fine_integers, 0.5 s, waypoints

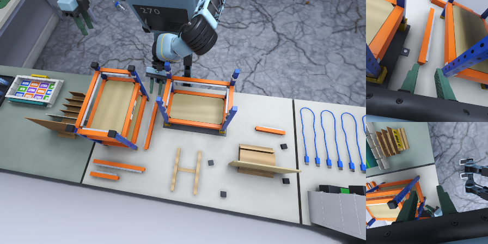R 332 -255 328, 21 -1 -98, -98 -2 -21, 39. L 439 12 61, 78 -7 -62, 2 -99 14, 33. Base. Camera 852 276 834, -33 -11 -94, -18 98 -5
33165,-25527,32841,-21396,20912,-2362,3918,43934,1216,6069,27272,1185,13056,3291,0,0,0

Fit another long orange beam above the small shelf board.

33125,-25540,32836,-21398,20913,-2361,3918,49242,1746,1964,26765,1272,13988,3291,-13,-5,0
